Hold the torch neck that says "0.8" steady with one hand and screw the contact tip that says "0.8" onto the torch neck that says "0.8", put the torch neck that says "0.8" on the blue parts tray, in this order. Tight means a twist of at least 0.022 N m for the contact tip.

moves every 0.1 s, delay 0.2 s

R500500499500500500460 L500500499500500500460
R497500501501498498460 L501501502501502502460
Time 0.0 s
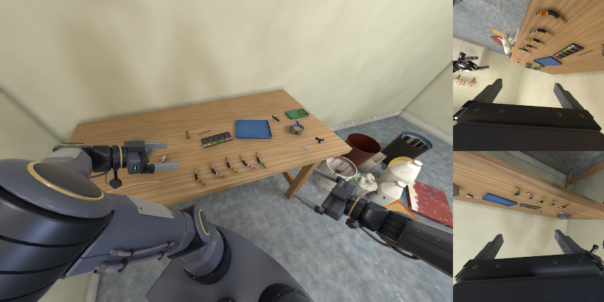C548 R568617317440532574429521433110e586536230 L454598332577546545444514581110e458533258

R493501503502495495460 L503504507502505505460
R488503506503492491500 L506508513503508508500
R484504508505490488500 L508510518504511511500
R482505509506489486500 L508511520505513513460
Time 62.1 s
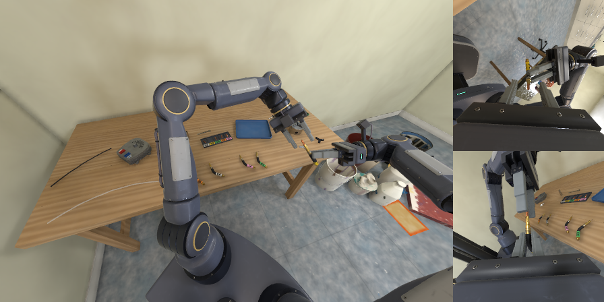C549 R574601335403522507518556581012e614567257 L568594341557561445575433504046e467551333

L486484511
R499499500500501501500 L487485511502501500500
R495498505496504504500 L487487509508501497500
R490497510493508507500 L487489506513502494500
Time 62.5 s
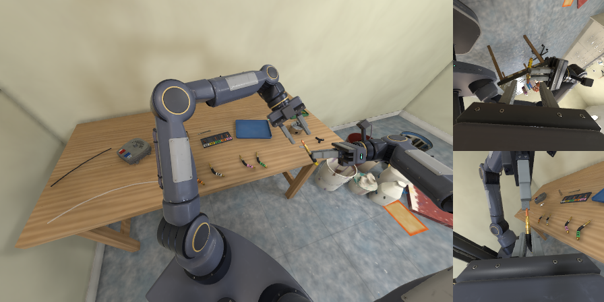C549 R574601335403522507518556581012e614567257 L564590344556562445582449526046e467549331

R487497512492510508500 L486491505515503493500
R487496512491511509500 L486493506515503492500
R487496513491511509500 L485493506515503491500
R487496514491510509500 L484494506515503491500
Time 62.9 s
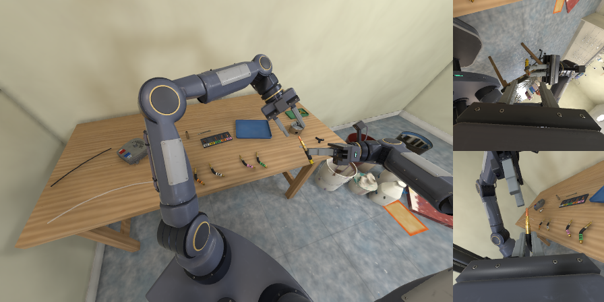C549 R571601339402515515521564574012e614567256 L558585348560566454578440515046e462546326

R487495514491510509500 L484495506514503490500
R487495514491510509500 L484496506513503489500
R486495514491511509500 L482497507513504489500
R487495514492511508500 L482498507512504489500
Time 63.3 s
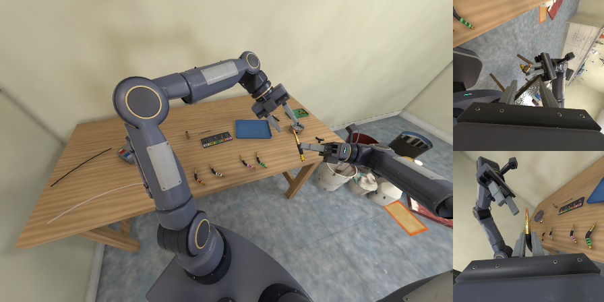C549 R565599345404505529522576561012e614566256 L552583351567566466569428497046e454542318

R487494514492510509500 L482499508512503487500
R487494514491510509500 L482499508511503487500
R487494515491511509500 L481501509510504487500
R487493516492510509500 L481502509509504486500
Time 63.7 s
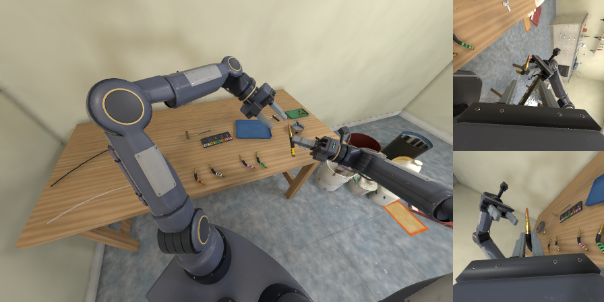C549 R560597351410497543519586547012e614565255 L545582355577558474555419480046e449540311

R487493516491510509500e494495504 L481503511509503485500
R487493516491510509500 L482503511509503485500
R487493516491511509500 L482505511508503485500e490507509
R487493516491511509500 L483506512507502484500
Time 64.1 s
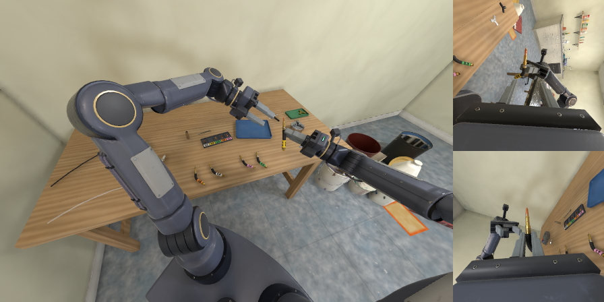C549 R555595358417492555514593534012e612563256 L538583359585547477538414467046e446539307

R488493517491510509500 L483506513506502484500
R489493517492510508500 L484506512506502484500
R488492517492510509500 L485508514506501483500
R488492517491511509500 L486508514505500483500
